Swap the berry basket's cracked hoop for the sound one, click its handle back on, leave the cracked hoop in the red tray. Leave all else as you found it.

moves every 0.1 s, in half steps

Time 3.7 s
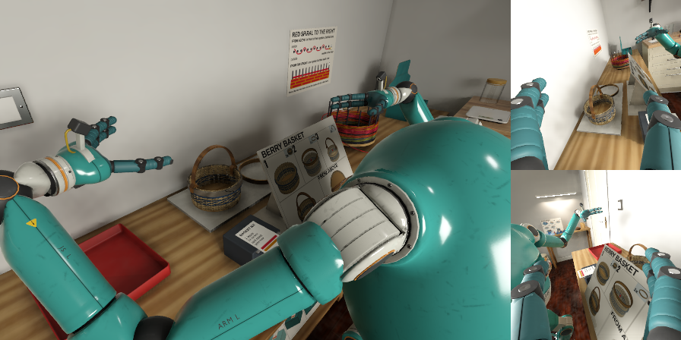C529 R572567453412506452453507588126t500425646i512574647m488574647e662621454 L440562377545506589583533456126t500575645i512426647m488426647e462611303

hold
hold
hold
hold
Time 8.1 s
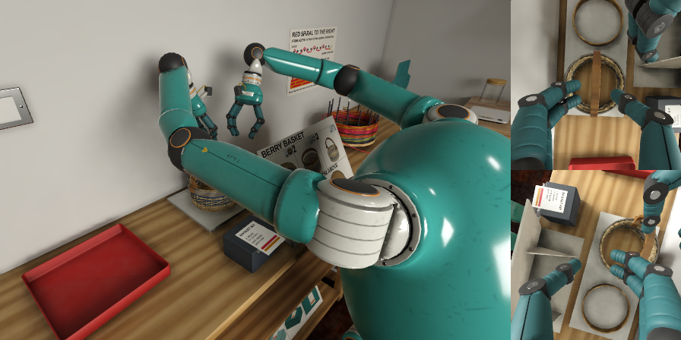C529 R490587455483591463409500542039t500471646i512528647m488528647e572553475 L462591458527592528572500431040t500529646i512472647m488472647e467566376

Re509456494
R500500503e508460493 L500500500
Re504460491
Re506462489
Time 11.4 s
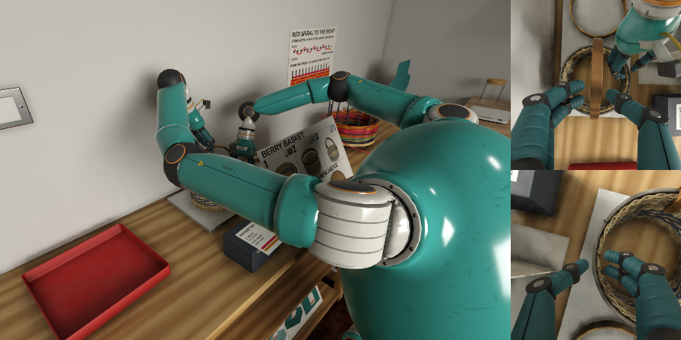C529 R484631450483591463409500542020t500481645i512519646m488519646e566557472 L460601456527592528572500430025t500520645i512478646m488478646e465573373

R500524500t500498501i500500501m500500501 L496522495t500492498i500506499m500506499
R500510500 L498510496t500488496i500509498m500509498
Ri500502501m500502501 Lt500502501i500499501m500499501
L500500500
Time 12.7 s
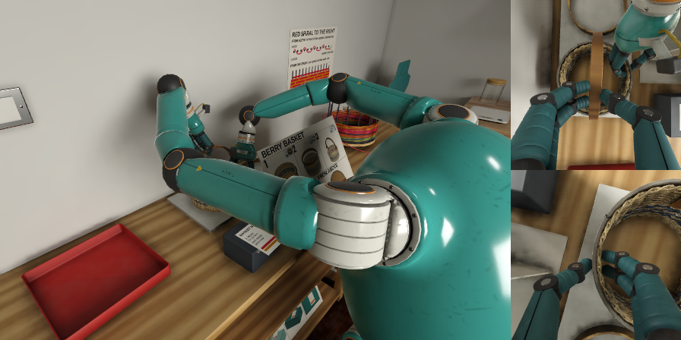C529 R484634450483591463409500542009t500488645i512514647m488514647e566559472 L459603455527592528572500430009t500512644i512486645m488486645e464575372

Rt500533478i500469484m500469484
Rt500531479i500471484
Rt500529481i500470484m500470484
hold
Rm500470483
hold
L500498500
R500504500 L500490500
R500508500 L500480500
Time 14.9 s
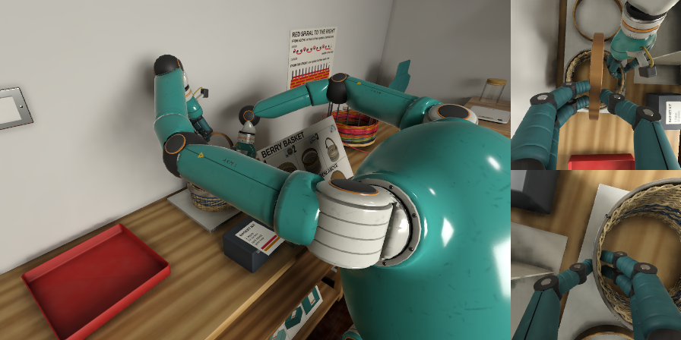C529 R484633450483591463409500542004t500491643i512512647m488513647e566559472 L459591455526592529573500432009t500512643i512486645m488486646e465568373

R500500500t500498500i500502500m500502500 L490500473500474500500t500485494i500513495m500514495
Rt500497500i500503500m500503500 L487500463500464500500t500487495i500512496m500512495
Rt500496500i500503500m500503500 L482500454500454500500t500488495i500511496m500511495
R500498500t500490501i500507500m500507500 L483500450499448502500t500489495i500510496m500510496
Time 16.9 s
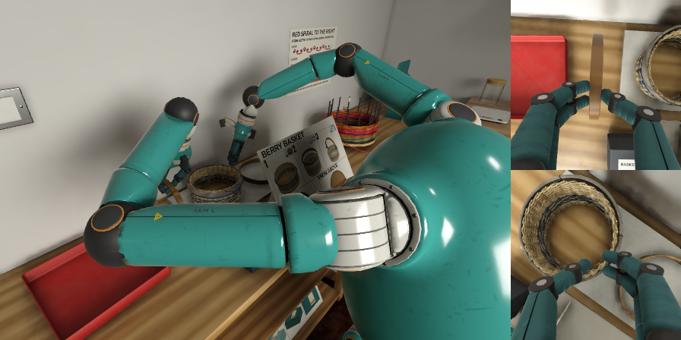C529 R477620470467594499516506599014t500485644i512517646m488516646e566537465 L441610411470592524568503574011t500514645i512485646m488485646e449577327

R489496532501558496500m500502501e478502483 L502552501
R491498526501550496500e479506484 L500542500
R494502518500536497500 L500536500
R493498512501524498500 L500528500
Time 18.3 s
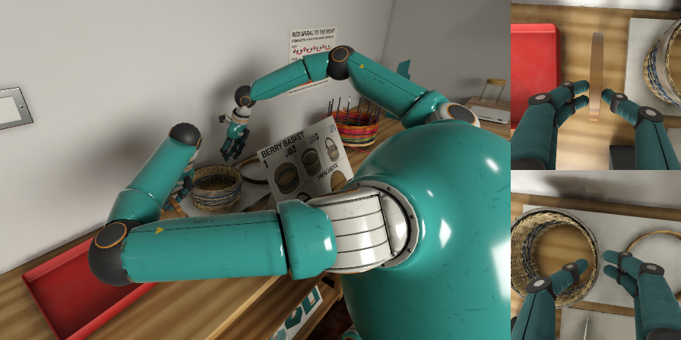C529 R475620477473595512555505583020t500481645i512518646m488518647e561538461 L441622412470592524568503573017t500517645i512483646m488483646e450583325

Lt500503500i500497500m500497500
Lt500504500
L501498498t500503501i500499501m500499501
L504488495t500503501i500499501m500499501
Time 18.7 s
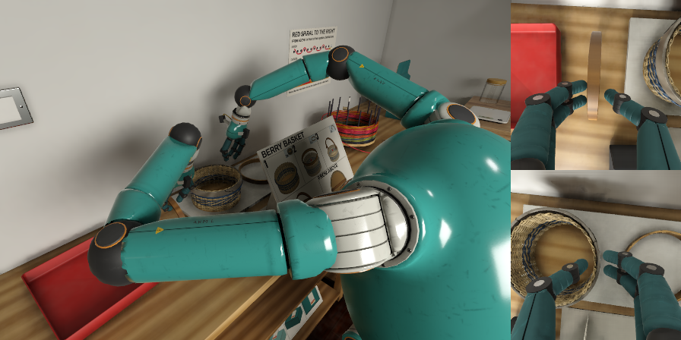C529 R475620477473595512555505583020t500481645i512518646m488518647e561538461 L442622411470592524568503573023t500521645i512480646m488480646e450583325

L506476495
L514462501501498498500m500499500
L520456513501494496500
L521468548500488490500
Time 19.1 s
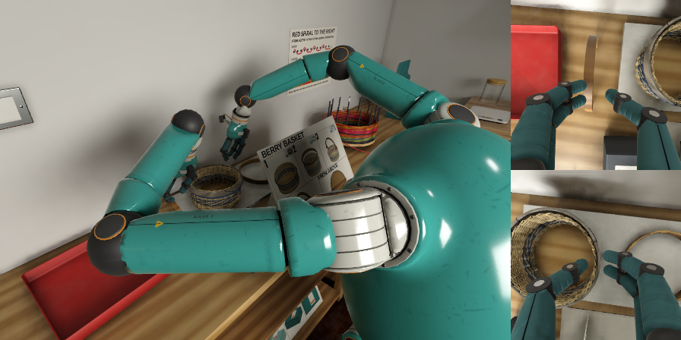C529 R475620477473595512555505583020t500481645i512518646m488518647e561538461 L445614413471593524565501576025t500522646i512479647m488479647e449580327

L521488583499482484500i500501500
L522506598499482484500t500496499i500503499m500503499
L521518593501486488500t500497500i500502500m500503500
L519528579502492494500t500496499i500503499m500503499
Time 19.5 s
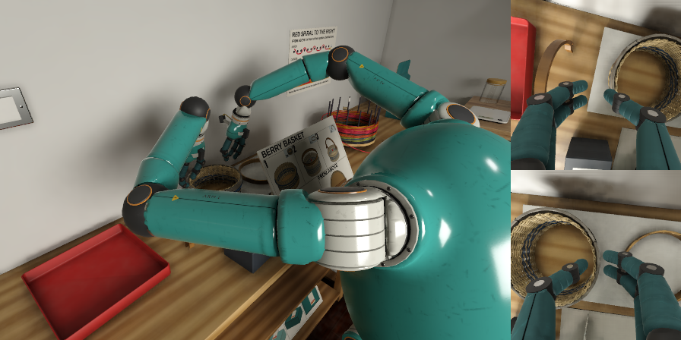C529 R475620477473595512555505583020t500481645i512518646m488518647e561538461 L450616433479596520556495583021t500519645i512481646m488481646e453582348

L515532564t500500501i500501500m500501500
L511528546
L509520529m500500501
L503510512
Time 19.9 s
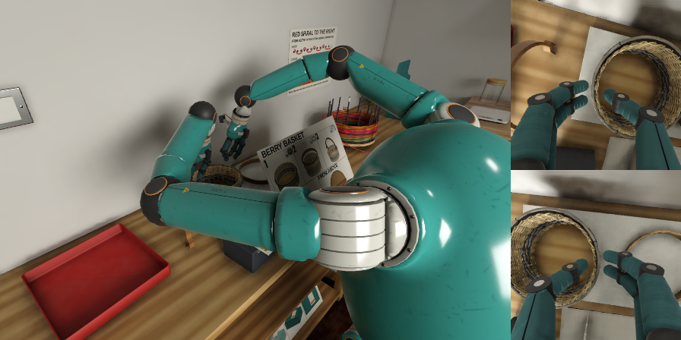C529 R475620477473595512555505583020t500481645i512518646m488518647e561538461 L452621442479596520556495583020t500520646i512482646m488482646e457584357

hold
hold
R498510499 L498508499
R498520499 L500520497t500500499
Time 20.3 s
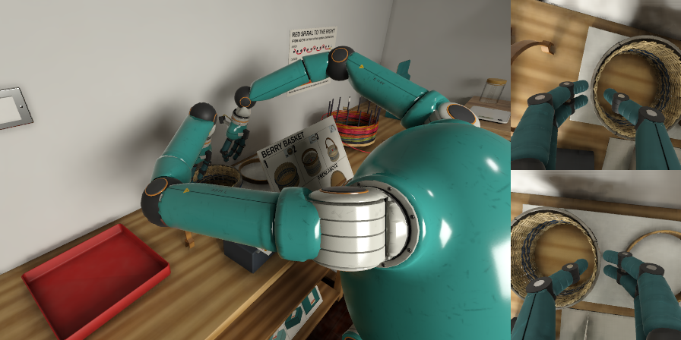C529 R475621477473595512555505583020t500481645i512518646m488518647e561538461 L452622442479595521556494583020t500520646i512482646m488482647e457584358

R498532499500502500500 L500532497
R500538497 L500536497
R500538497 L500536500500498500500
R498532496 L502530501
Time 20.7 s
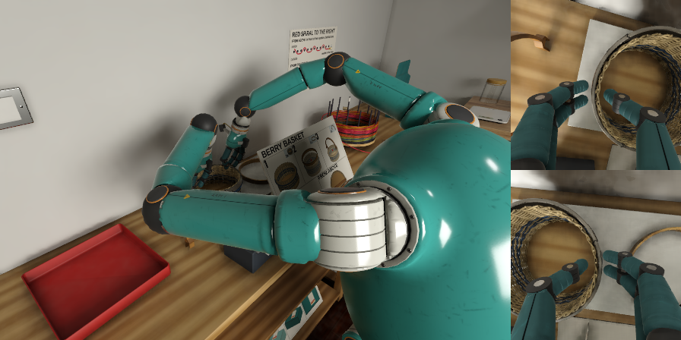C529 R475629476473595512556505583020t500481645i512518646m488518647e559542461 L452630442478596520555495583020t500519645i512482646m488482647e457588356

R496520495 L504518505
R493506492 L506506509
R495500494
R498500496
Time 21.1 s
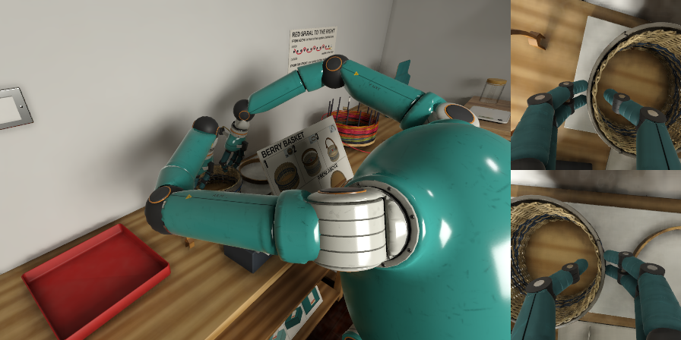C529 R474630475473595513556505583021t500481645i512519646m488519647e558544461 L453631443478596520555495584021t500520645i512482647m488481647e458589357

R500494497 L502494501
R498488499i500499500 L502488501m500501499
R498478499m500498499 L502476501
R498472499 L500470500t500497500
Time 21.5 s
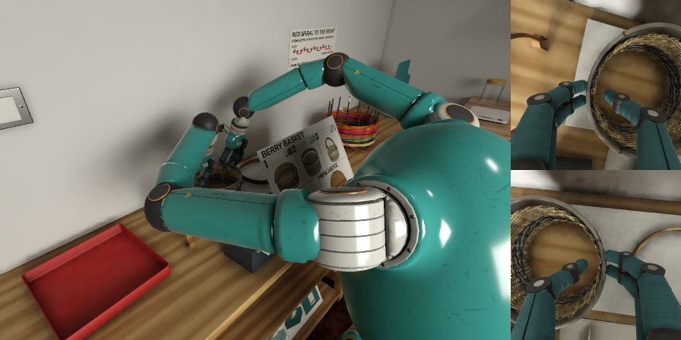C529 R474627475473595513556505583022t500481645i512519647m488520647e558543460 L453628443478595520555495583022t500519645i512481647m488480647e457588358

R500464500i500498500e505478494 L500466500t500498499i500503499m500504499
R500462500m500497499 L500464500t500493498i500507498m500508498
R498458499i500498500m500497499 L498460499t500488495i500512496m500513496
R501466498i500497500 L498466496t500487495i500512496m500513496
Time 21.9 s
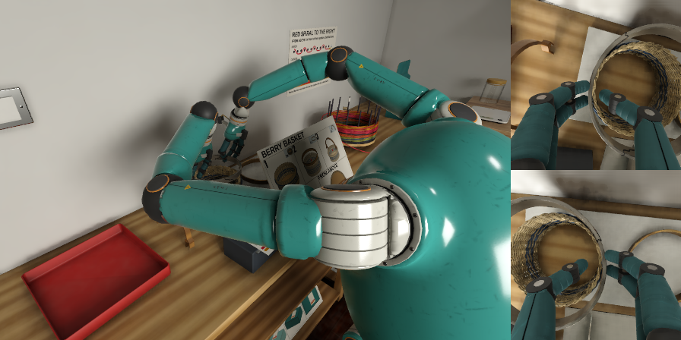C529 R474619475473595513556505583022t500481645i512520647m488520647e559538460 L452620442478595520555495583007t500510642i512486645m488486645e457583358

R498462499m500496498 L496462495t500488494i500512495m500513495
R500466497i500496499m500495498 L498464496t500492496i500510496m500511496
R500470497 L498468493t500491496i500512496m500513495
R498472499m500495499 L496472495
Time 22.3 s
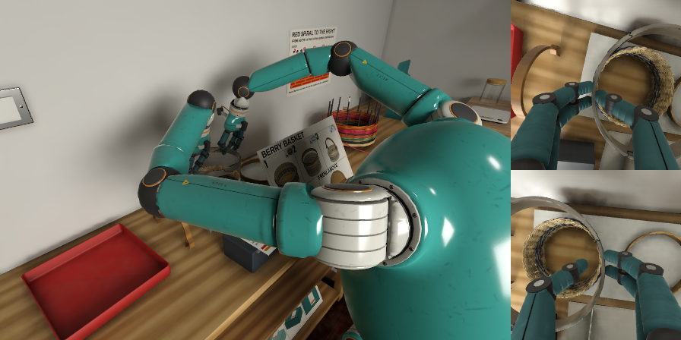C529 R474611475473595512556505583020t500481645i512518647m488518646e561535459 L452612441478595520555495583000t500507641i512490644m488490644e457579358

R498478499i500497498 L498476499
R500482500i500497499 L500480500t500489496
R504484505 L500486500t500489495
R507484510m500497500 L500492500i500511496
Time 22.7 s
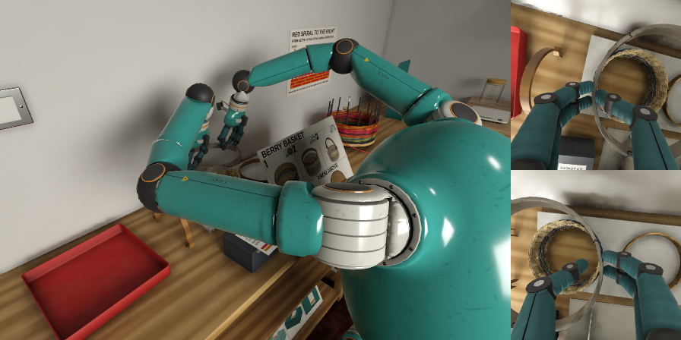C529 R474607476473595512556505583018t500481645i512516646m488516646e562533459 L451609441478595520555495583000t500506641i512490645m488490645e456576358

R509480512i500500499 L500496500t500488494i500512495m500513495
R506472509i500502500m500502500e506488499
R504468508m500503501e505484496 Le502506501
R504470508i500502501e507488498
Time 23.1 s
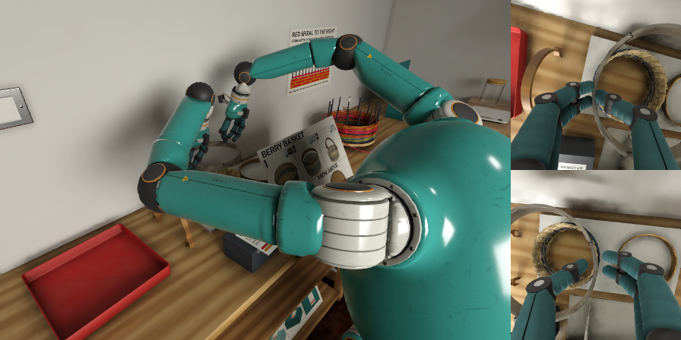C529 R475602478473595512556505583019t500481645i512517646m488516646e564531459 L452608441478595520555495583000t500506642i512491645m488490645e457577358

R504482505e503494500
hold
R500498500
hold
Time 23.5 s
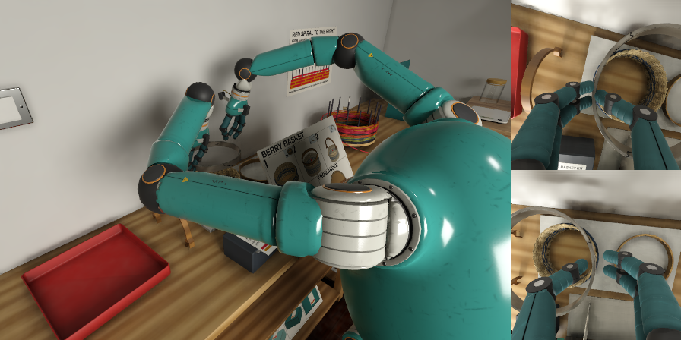C529 R476600478473595512556505583020t500481645i512518646m488518647e564530459 L451608441478595520555495583000t500506642i512491645m488490645e457577358

hold
hold
R510502510t500497500i500503500m500503500 L494498488499498502500
R522502521499502502500 L486498472500494503500
R537504535500506503500m500503500 L473498453499490504500
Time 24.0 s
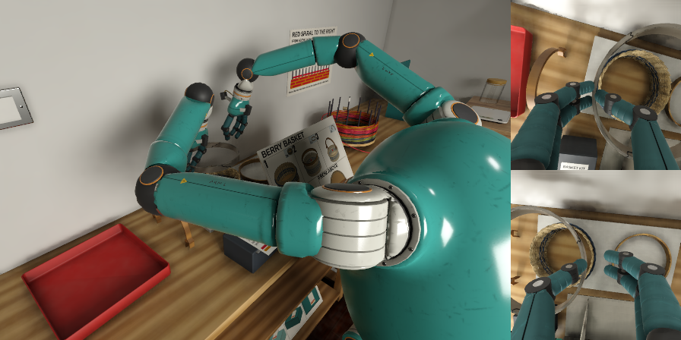C529 R477600480473595512556505583022t500479645i512519647m488519647e567530461 L451608439477595520554496584000t500506642i512491645m488490645e455577356

R551504545502506504500 L463498435499488504500
R564506558502508504500 L455496419499484504500e476488425
R571506565502508504500e569498541 L450496410499480502500e477476413
R573508569502508504500e567502540 L448498406500480500500
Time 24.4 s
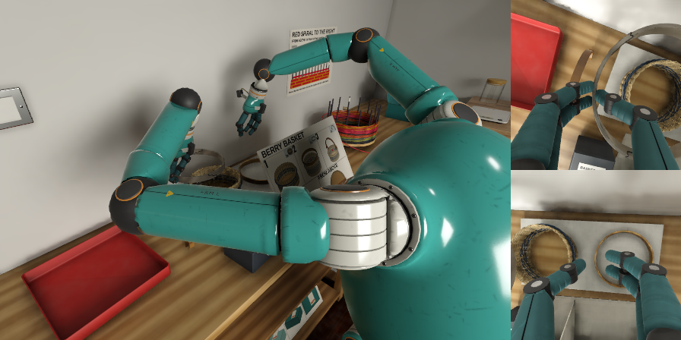C529 R491601493470594516561506579026t500478645i512521647m488521647e579528469 L440608421472595516543497590000t500506642i512491645m488490645e451575340

R573516566502508504500e567504535 L448500406500480500500
R566528562500508503500e564522538 L448500406500480500500
R559542554499506502500 L448500406498480499500
R551556548497504500500 L446500408498480499500
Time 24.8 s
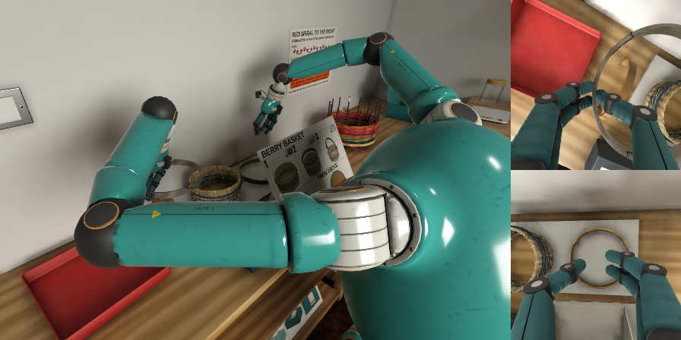C529 R505607507469593518565507576026t500478645i512521647m488521647e593532477 L429608400470595512529497596000t500506642i512491645m488490645e449572321

R547568545496502499500 L445498407500480500500
R541582538494502498500 L446500405500480500500
R537586535492502497500 L448500406500480500500
R532578531494500498500e504542515 L450506410500482500500
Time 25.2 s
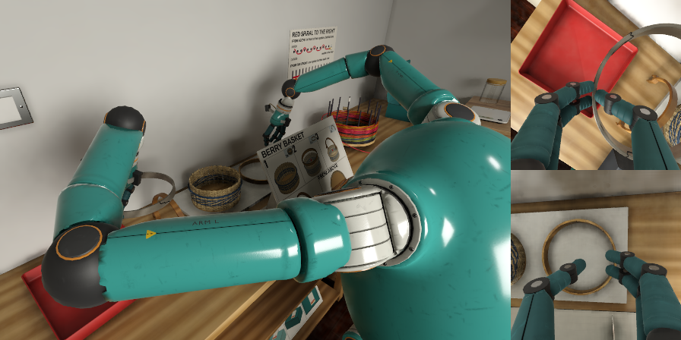C529 R514624515470594514566510574026t500478645i512521647m488521647e597541482 L417608380468595507514497599000t500506642i512491645m488490645e452568304

R527566525496500499500 L452518414500482500500
R518548516496500499500 L457534423500484500500
R513532512 L461548431500486500500
R505516506 L465566439499488502500
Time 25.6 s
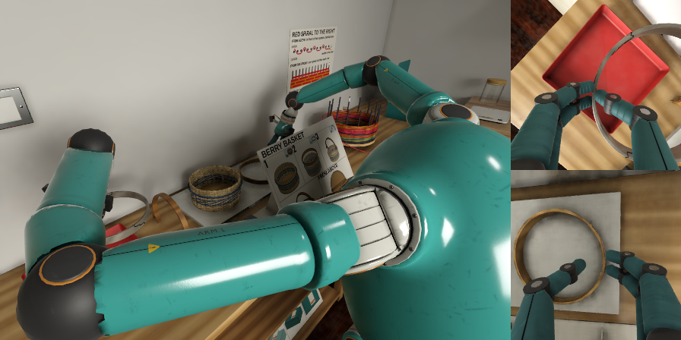C529 R519635520471595511566512574026t500478645i512521647m488521647e598548484 L407615363468595503502497600000t500506642i512491645m488490645e456565292

L469580447499488502500
L475582457500490500500
L479570464500492500500
L486552475500494500500
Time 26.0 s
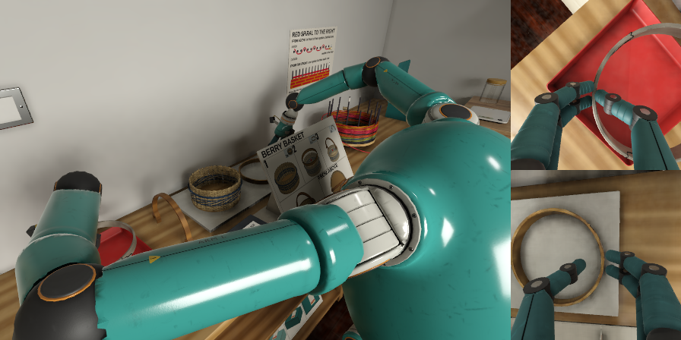C529 R519636520471595511566512574026t500478645i512521647m488521647e598549484 L401631353468595500494498600000t500506642i512491645m488490645e457567289

L492534484
L496518492
hold
Lt500487493
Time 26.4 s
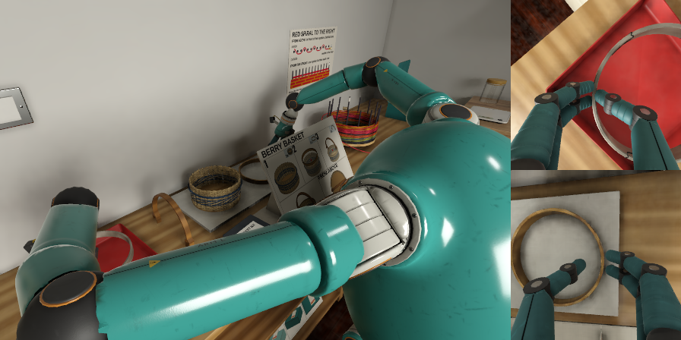C529 R519636520471595511566512574026t500478645i512521647m488521647e598549484 L400636351468595500493498600000t500506642i512491645m488490645e457569288

hold
R502502501t500504500i500496500m500495500 L500500500
R503512502i500495500 L500508500500498500500
R504524505t500504500 L503518502
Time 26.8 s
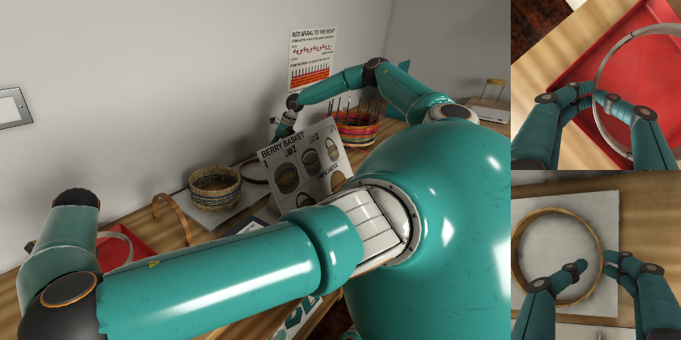C529 R519637520471595511566512574021t500480645i512518647m488518647e598549484 L400637351468595500492498600000t500506642i512491645m488490645e457569288

R504536505501500498500t500503499i500498499m500497499 L505530504500498500500
R503540502t500509497i500493498m500492497 L505540504500496500500
R502538501t500502499i500498499m500498499 L502544501
R500530500t500505499i500495499m500495499 L502540501500500500500
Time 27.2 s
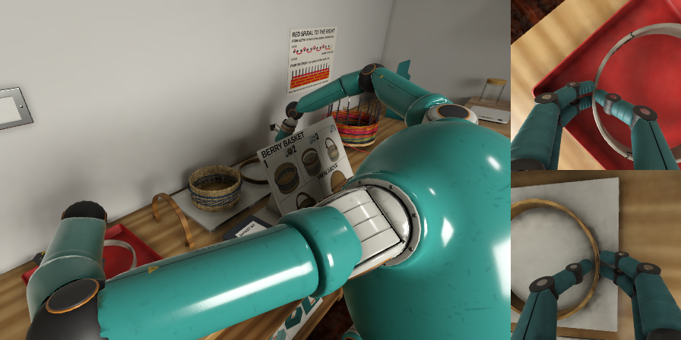C529 R520646521471595511566511574009t500486643i512513645m488512645e596554485 L400646351468595499490498599000t500506642i512491645m488490645e457573289

R500516500t500496502i500503501m500504501 L502534501
Rm500504501 L500526500
L500514500
Rm500502501
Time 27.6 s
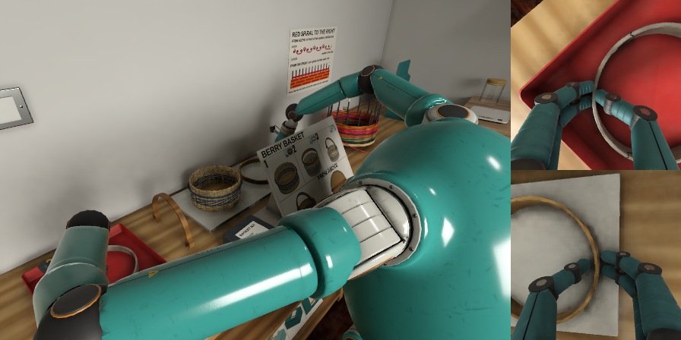C529 R520647521471595511566511574015t500483645i512515646m488516646e595555485 L400650351468595499491498600000t500506642i512491645m488490645e457576290

Rt500504500i500497500m500497500 L500502500t500490495i500509497m500509497
Rm500496500 Lt500497498i500503499m500503499
Rt500505500i500496500m500495500 Lt500501500i500499500m500499500
Rt500504500i500496500m500496500 Lt500502500i500498500m500498500
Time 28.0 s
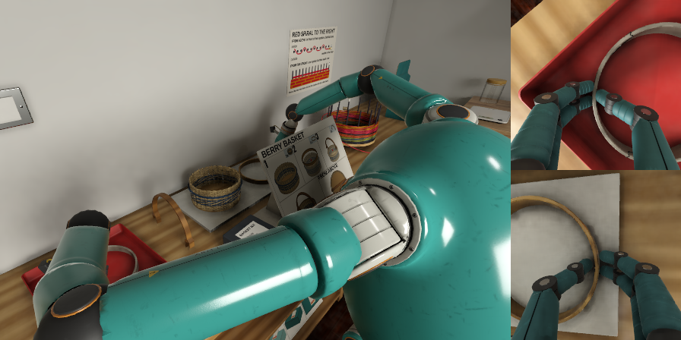C529 R520647521471595511566511574009t500487645i512513646m488512646e595555485 L400650351468595499491498600001t500508642i512490646m488490645e457576290

R500500500t500504500i500496500m500496500
Rt500504500i500496500m500495500
Rt500504500i500496500
Rt500500501i500496500m500501500 Lm500498501
Rt500499500i500496500m500501500
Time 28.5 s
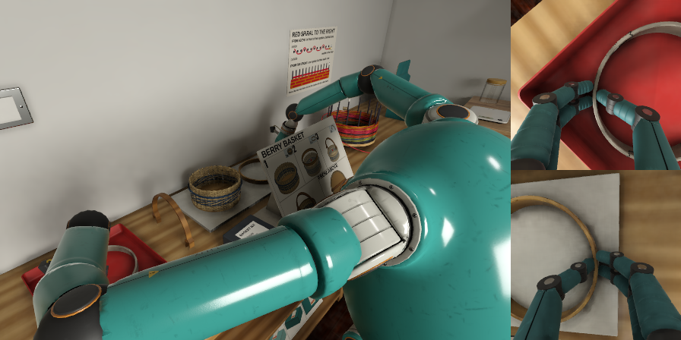C529 R520647521471595511566511574002t500490646i512508647m488510647e596555485 L400650351468595499491498600003t500509642i512488646m488489645e457576290

Rt500505498i500498499m500495498
Rt500514493i500493496m500489496 Lm500497501
Rt500520489i500488493m500484493
Rt500518490m500486494 Lt500499499
Ri500487494 Lm500497501
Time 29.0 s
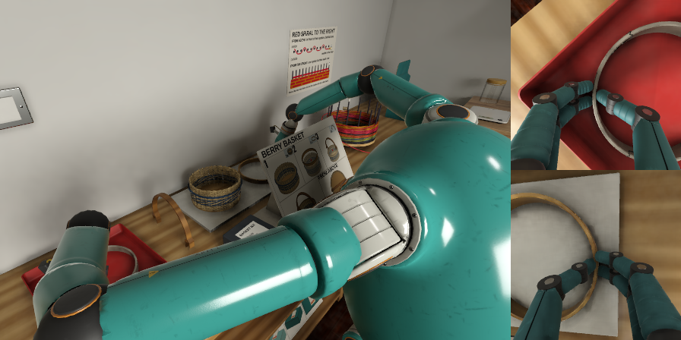C529 R520647521471595511566511574000t500492645i512507646m488507646e595555485 L400650351468595499491498600003t500509642i512488646m488489645e457576290

Rt500518491m500486494 Lm500497501
hold
Rt500518490m500485493 Lt500499500m500497501
R500498500t500519490i500486494 Lt500504501i500496500m500492502
R498488499t500519489i500486493 Lt500510502i500493500m500488502
R495474496 L498500499t500512504i500492501m500486503
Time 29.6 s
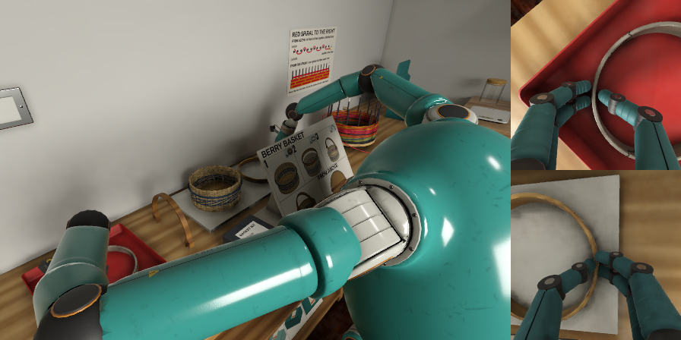C529 R520645521471595511566511574000t500493645i512507646m488507646e596554485 L400650351468595499491498600013t500514643i512484646m488484645e457576290

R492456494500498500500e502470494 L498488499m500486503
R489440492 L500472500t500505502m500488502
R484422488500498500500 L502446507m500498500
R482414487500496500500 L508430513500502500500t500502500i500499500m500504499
